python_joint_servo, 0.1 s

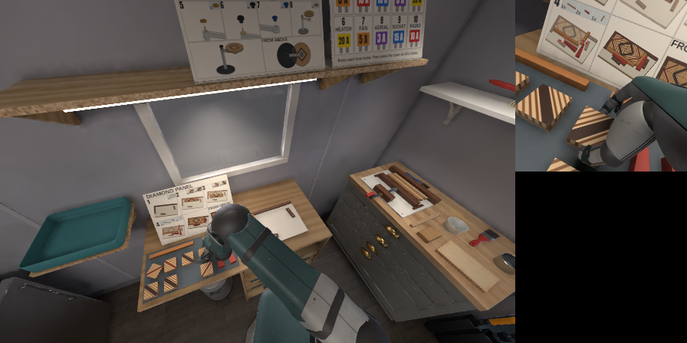R joints -63 69 101 -30 39, 287 526 28, -27 32 -91, 84 54 -6, 33, tips 15 13 124, 15 78 125, 6 44 69. Torso joints 838. Base. Camera 20 191 942, 69 15 -70, 21 -98 0
arm.servo_j([-1.106, 1.199, 1.756, -0.522, 0.687])
arm.gripper.move(0.033)
arm.move_thumb(0.015, 0.013, 0.124)
arm.move_index(0.015, 0.078, 0.125)
arm.move_middle(0.006, 0.044, 0.069)
torso.move(0.838)
base.move(0.000, 0.000, 0.000)

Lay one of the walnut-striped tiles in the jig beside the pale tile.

arm.servo_j([-1.104, 1.161, 1.786, -0.513, 0.678])
arm.gripper.move(0.018)
arm.move_thumb(0.015, 0.025, 0.123)
arm.move_index(0.016, 0.065, 0.124)
arm.move_middle(0.006, 0.044, 0.067)
